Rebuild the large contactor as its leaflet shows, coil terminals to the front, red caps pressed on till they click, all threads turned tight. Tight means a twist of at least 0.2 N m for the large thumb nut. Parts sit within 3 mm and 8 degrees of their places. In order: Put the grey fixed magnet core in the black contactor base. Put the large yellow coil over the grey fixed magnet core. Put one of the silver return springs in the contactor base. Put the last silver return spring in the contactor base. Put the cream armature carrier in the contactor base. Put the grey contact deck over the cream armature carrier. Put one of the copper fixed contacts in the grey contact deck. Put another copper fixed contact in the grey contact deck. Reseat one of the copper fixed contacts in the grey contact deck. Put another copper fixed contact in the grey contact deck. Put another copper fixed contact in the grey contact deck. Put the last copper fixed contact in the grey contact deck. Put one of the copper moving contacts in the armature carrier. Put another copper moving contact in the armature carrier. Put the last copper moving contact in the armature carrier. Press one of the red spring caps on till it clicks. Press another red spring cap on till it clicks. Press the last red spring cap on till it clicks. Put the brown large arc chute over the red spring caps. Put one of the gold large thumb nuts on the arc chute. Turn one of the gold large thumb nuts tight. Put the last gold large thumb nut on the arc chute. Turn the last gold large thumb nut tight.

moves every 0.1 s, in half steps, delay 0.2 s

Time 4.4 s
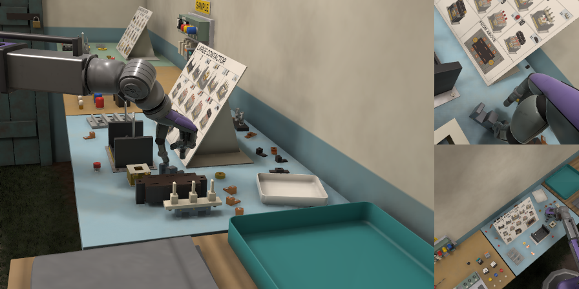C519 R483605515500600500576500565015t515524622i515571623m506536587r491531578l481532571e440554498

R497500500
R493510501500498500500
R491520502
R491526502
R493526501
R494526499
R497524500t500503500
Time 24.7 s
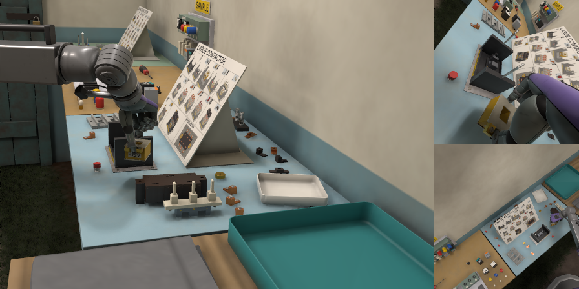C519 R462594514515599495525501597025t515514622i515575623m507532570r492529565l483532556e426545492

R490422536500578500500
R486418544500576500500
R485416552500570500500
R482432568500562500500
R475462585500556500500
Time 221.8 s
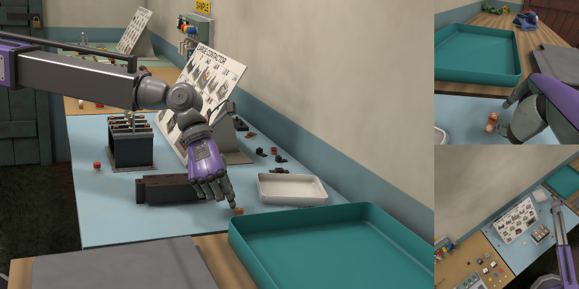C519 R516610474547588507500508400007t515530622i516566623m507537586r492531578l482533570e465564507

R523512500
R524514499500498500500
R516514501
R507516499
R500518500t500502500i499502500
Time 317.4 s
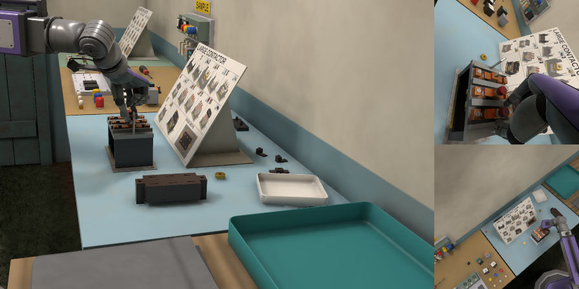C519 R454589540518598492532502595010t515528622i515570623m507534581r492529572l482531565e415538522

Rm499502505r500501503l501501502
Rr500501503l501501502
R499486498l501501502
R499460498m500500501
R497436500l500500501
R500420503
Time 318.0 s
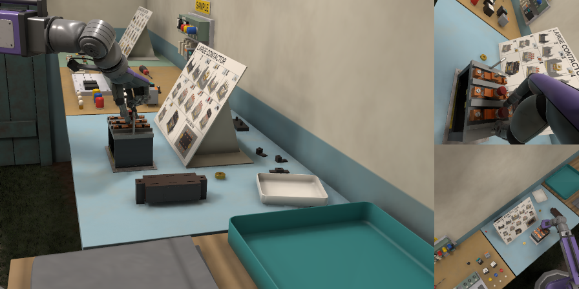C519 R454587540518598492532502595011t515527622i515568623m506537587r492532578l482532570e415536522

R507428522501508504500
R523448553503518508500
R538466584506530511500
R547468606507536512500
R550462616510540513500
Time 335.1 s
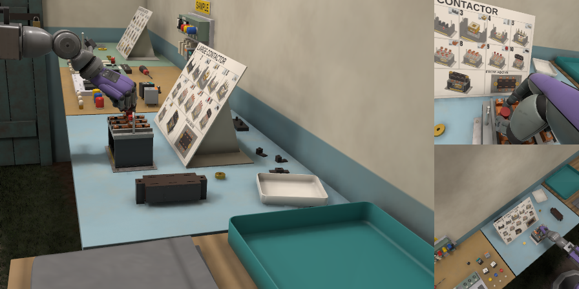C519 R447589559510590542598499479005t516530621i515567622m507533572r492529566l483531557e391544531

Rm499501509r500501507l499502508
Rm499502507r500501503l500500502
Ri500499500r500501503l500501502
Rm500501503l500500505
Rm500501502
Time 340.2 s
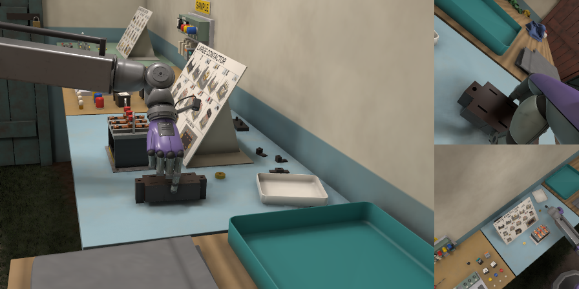C519 R484610490500600500525500403030t515511623i514579623m506533578r492530571l484530562e449556512

R498474497m500499496r500499496l500501498
R494456505499496498500
R488444520500484500500m500500497r500500496l500501499
R475436540500468500500
R466434560500452500500
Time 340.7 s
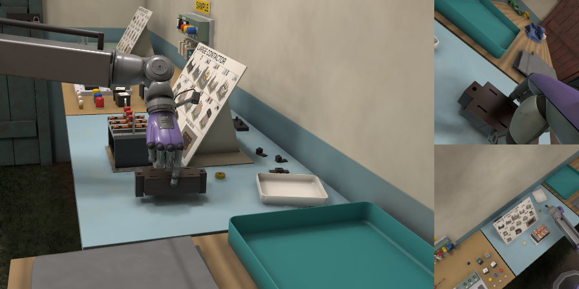C519 R483603492500600500529500404030t515511623i514579623m507532573r492528567l483530558e446551513

R457430574500440500500t501531492m500501498r500500497l500500499
R451426587501432502500
R449418591503428500500
R449416591503428500500
R451420587503432500500
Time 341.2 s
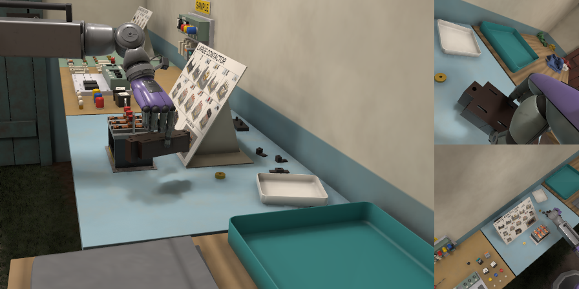C519 R473586511499600500572501431030t515511623i514579623m507533570r492529564l483531556e426536522

R453424583501434502500
R455440578501438502500
R456462580503436500500
R454478581503434500500
R456486580503436500500t500531492
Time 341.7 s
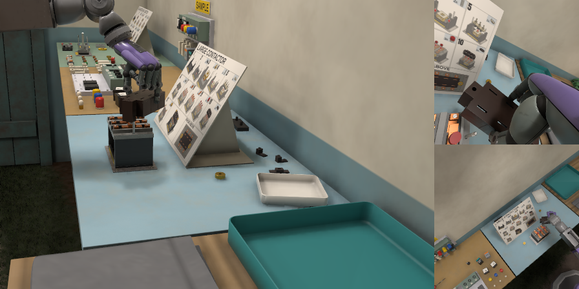C519 R463571529498600499597501475030t515511623i514579623m507533570r492529564l483531556e413524526

R458486573501442502500
R465486563503450500500
R474496545503462500500
R482514529503476500500
R491520515501488502500
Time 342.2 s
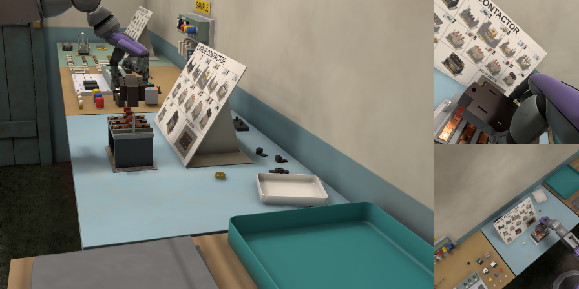C519 R452568549499600498597502526030t514511623i514579623m507533570r492529564l483531556e404521530

R495512504501494502500
hold
hold
R499496498
hold
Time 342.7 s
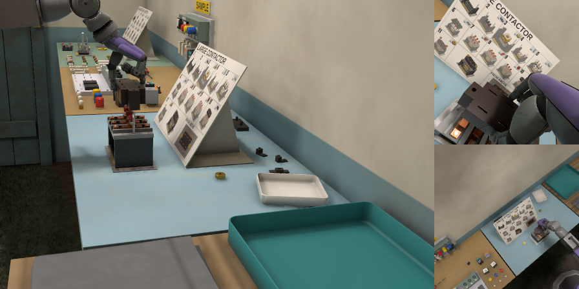C519 R451572551498600499595502532030t514511623i514579623m507533570r492529564l483531556e403524530

R499498498503502500500
R499502498504502502500
R498504497
R498506497501502502500
R498508497
R497508500500500500500
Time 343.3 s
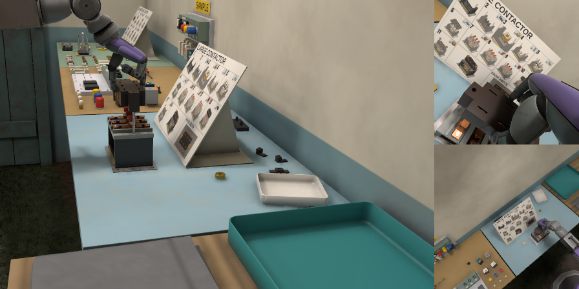C519 R451573551497600501595503531030t514511623i514579623m507533570r492529564l483531556e404525530

R497508500
R499508498
R499508498
R498508497
R498508497
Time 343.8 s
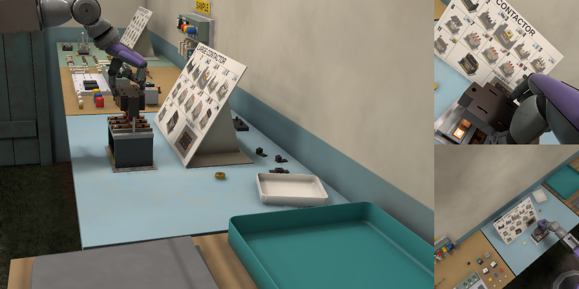C519 R451576551497600501595503531030t514511623i514579623m507533570r492529564l483531556e404527530

R498508497
R499506498
R499506498
R499508498
R499508498
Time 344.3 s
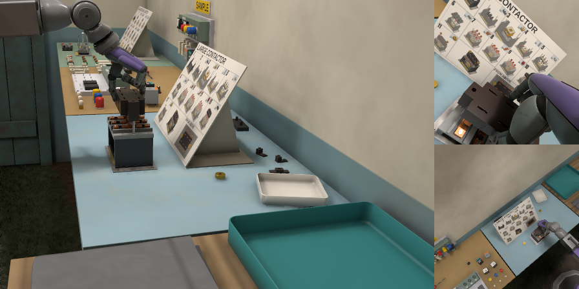C519 R451579551497600501595503531030t514511623i514579623m507533570r492529564l483531556e404529530

R498508497
R498508497
R498508497
R499508498
R499508498
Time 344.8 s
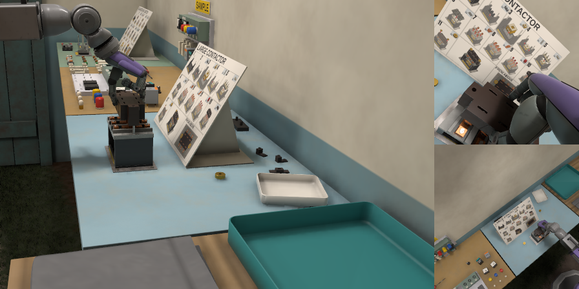C519 R451582551497600501595503531030t514511623i514579623m507533570r492529564l483531556e404532530

R499508498t500531492i505466493
R499508498
R498508497
R498508497
R499508498
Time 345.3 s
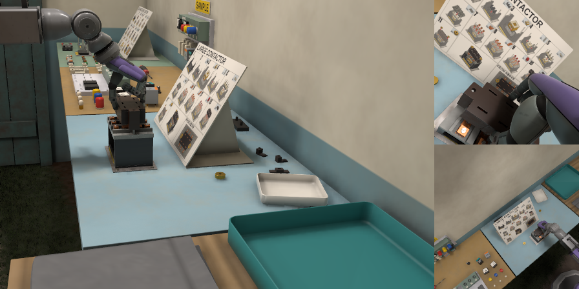C519 R451584551497600501595503531030t514511623i514579623m507533570r492529564l483531556e404534530

R499508498
R498506497
R498502497
hold
R499498498
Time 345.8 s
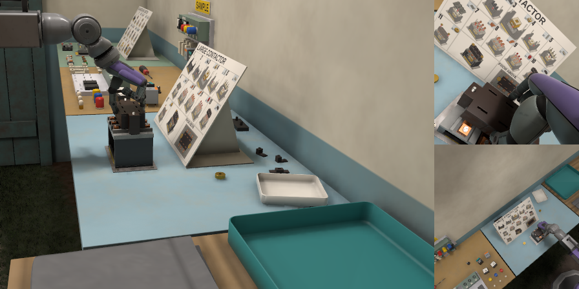C519 R451587551497600501595503531030t514511623i514579623m507533570r492529564l483531556e404536530

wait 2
Rt500516497i502483498
Rt501500500i500501500r500500499
Rt500499500r500500499
Rr499500500
Rt499499500i500499500r499500500
Ri500500501r501500500
Rt500496500i500504500m500500501r500500501l500500501
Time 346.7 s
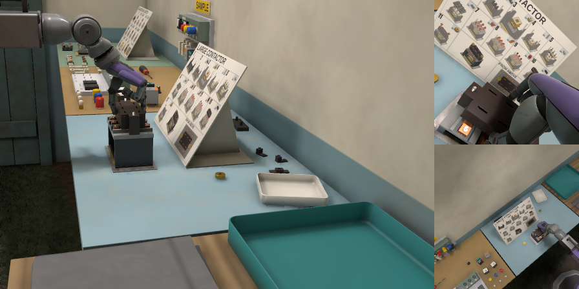C519 R451587551497600501595503531034t514508623i514582623m507533570r492528564l483531556e404536530

Rt501495499i501509499m500501508r500501505l500501505
Rt501497499i501507499m500502509r499501506l500500505
Rt501500499m500502509l500501509
Ri500501500m500502508r499502508l500500505
Ri500499500m500502507l500500506
Ri500499500m500501505r500501504l500500505
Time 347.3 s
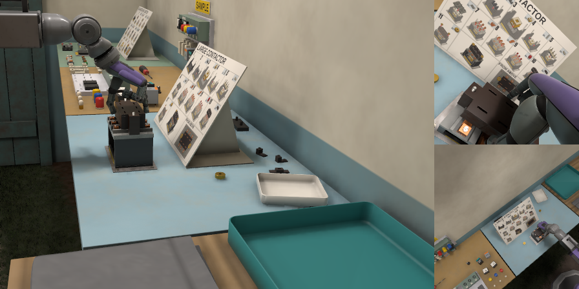C519 R451587551497600501595503531043t515505622i515590622m507535580r492530571l482531563e404536530

Rm500501503r500501502l500501505
Rr500500501l500501502
Rr500500501l500501502
hold
hold
Rl500501501
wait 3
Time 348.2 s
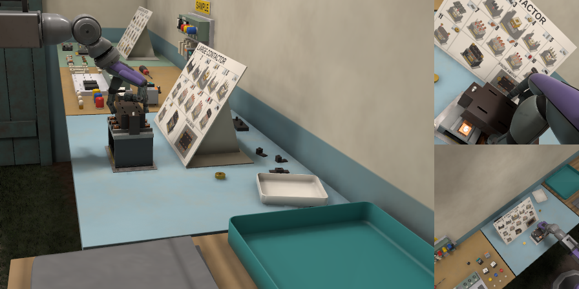C519 R451587551497600501595503531042t515505622i515589622m507536586r491531578l482532570e404536530

hold
hold
R496498498
R495498496
R495498496
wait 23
R498494497t500499500i500496501
R498474497t500503500i500488501
R498454497t500506500i500488501
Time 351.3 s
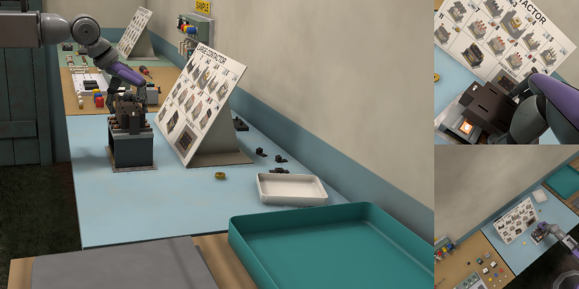C519 R451587550497600501595503531042t515505622i515589622m507536586r491531578l482532570e403536530

R496442505500498500500t500510500i500497500
R495444519500494500500t500509500
R493466549500486500500t500507500
R489490574500478500500t500506500
R487502597500470500500t500506500
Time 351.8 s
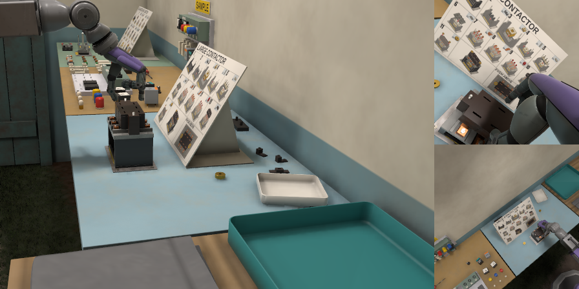C519 R450577552497600500595503532030t515514622i515581623m507536586r491531578l482532570e403528531

R484506606500466500500t500498500i500493500r500500499
R485532598500470500500t501506498i501483499m500499497r500499497l501499498
R489566580502476499500t500497500i500495500m499500500r500500499l501500500
R491596563502480499500t500500501i500498500m500500501
R492610555502482499500t500499501i499502500
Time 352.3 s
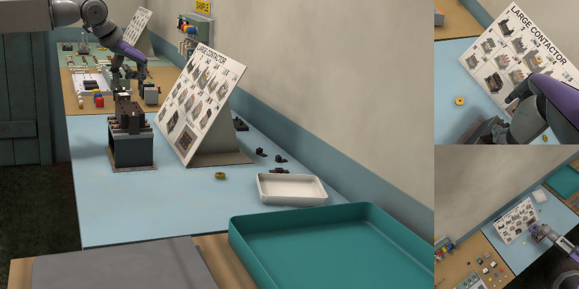C519 R447580576497600498584503555018t515521621i516571623m507536585r491531577l482532569e405532548

R491610550502484499500t500503500m500500501
R491602547502486499500t501508499i501493500m500500499
R493582536502490499500t501518495i502482497m500499496r500499496l501499497
R494560522502494499500t500501500i500501500m500501500r499500500l500500501
R497532510m500500501r500500501
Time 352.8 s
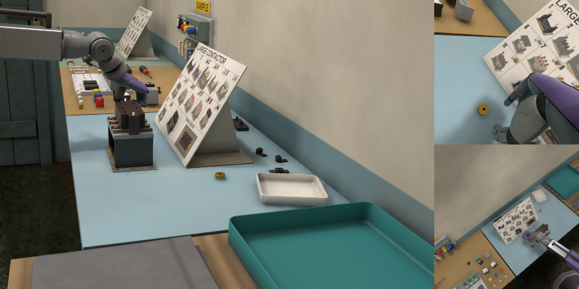C519 R445604589498600498575503566017t515522622i515571623m506536587r491531578l482532570e406550556

R498510501500498500500
Rm500500501
hold
R499498498
R500502503
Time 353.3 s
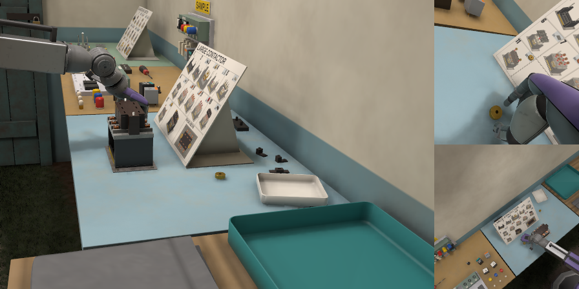C519 R445612592498600498573503568016t515524622i515572623m506536587r491531579l482532570e407557559

R499512511
R499520511
R498524507
R498518501t500503500
R499508498t500505500i500498500
hold
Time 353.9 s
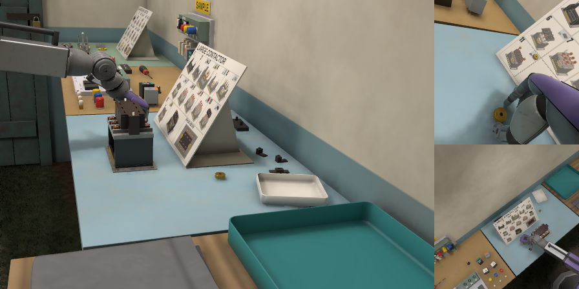C519 R445616594498600498573503568016t515523622i515572623m506536587r491531579l482532570e407561560

Rt500504500
Rt500504500i500499500
Ri500499500
Rt500504500i500499500
Rt500504500i500498500
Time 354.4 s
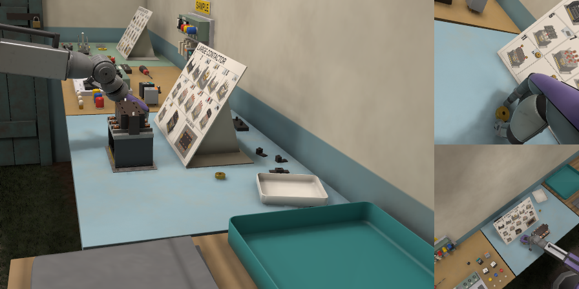C519 R445617594498600498573503568009t515530622i515570623m506536587r491531579l482532570e407561560

Rt500504500
Rt500499500i500501500
Rt500505498i500497499m500499499r500500498l501500499
Rt501510496i501491498m500498496r500499496l501500497
Rt501515495i501487498l502499496
Rt501513495m500498496r500499496l502499496
